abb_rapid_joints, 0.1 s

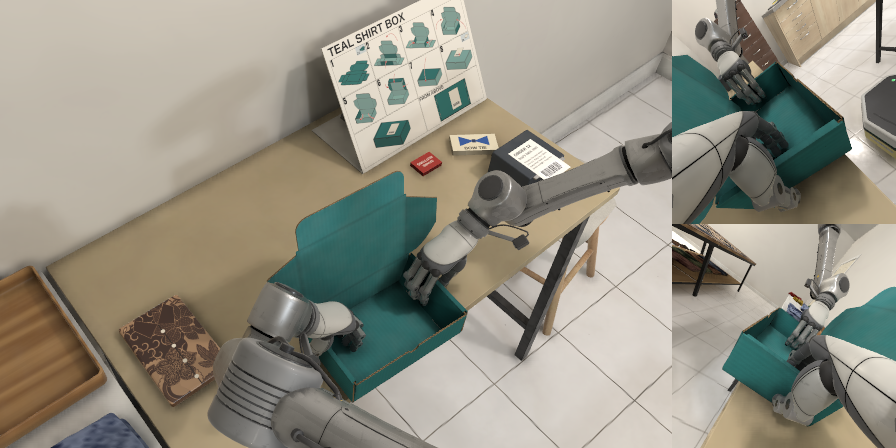R joints 63 50 -98 79 -20 31 77, 612 -106 29, 3 24 -97, 8 97 24, 21, tips 16 37 132, 25 74 136, 7 75 135, -11 74 132. L joints 85 40 -130 74 -2 32 70, 633 124 21, 1 6 -100, 7 100 7, 59, tips 13 -15 134, 25 -92 135, 6 -87 135, -11 -87 132. Torso joints 761. Base. Camera 151 529 1148, 49 -41 -77, -64 -77 1
T_ROB_R: MoveAbsJ [63.1,50.1,-98.1,78.5,-19.8,31.0,77.2], vmax, fine, tool0;
T_ROB_R: g_MoveTo 21.2;
T_ROB_R: Set_thumb [16.4,36.7,132.3];
T_ROB_R: Set_index [24.9,73.9,135.7];
T_ROB_R: Set_middle [6.6,74.5,135.2];
T_ROB_R: Set_ring [-11.0,74.2,131.7];
T_ROB_L: MoveAbsJ [85.2,40.1,-130.4,74.4,-2.4,32.1,70.0], vmax, fine, tool0;
T_ROB_L: g_MoveTo 58.7;
T_ROB_L: Set_thumb [12.7,-14.6,134.1];
T_ROB_L: Set_index [25.0,-92.0,135.3];
T_ROB_L: Set_middle [6.3,-87.1,135.3];
T_ROB_L: Set_ring [-11.4,-87.0,131.5];
Set_torso [760.5];
Set_base [0.0,0.0,0.0];

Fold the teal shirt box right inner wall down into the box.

T_ROB_R: MoveAbsJ [62.8,50.3,-97.6,78.3,-19.5,31.3,76.7], vmax, fine, tool0;
T_ROB_R: g_MoveTo 5.5;
T_ROB_R: Set_thumb [16.5,43.7,130.3];
T_ROB_R: Set_index [23.9,62.9,132.7];
T_ROB_R: Set_middle [6.6,68.5,133.2];
T_ROB_R: Set_ring [-11.0,71.4,130.7];
T_ROB_L: MoveAbsJ [85.3,39.0,-131.9,73.9,-3.1,31.3,70.7], vmax, fine, tool0;
T_ROB_L: g_MoveTo 54.3;
T_ROB_L: Set_thumb [12.5,-14.8,134.1];
T_ROB_L: Set_index [24.0,-79.0,135.3];
T_ROB_L: Set_middle [6.8,-91.2,136.6];
T_ROB_L: Set_ring [-11.3,-87.8,131.5];
